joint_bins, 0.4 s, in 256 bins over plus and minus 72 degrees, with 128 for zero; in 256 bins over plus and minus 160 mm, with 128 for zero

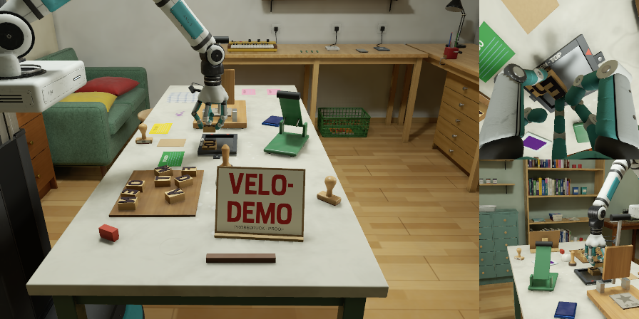R joints -29 51 90 0 39 28, 571 282 83, -1 -1 -100, 100 2 -1, 33, tips 0 -44 146, 25 -8 109, 8 12 148, -8 12 146, -25 -8 108. Torso joints 766. Base. Camera 688 -1095 558, -2 91 -40, 100 2 0

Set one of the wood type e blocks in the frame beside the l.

127 134 123 129 127 129 28 128 128 128 128 128 128 128 128 128 128 128 128 128 128 128 128 128 128 128
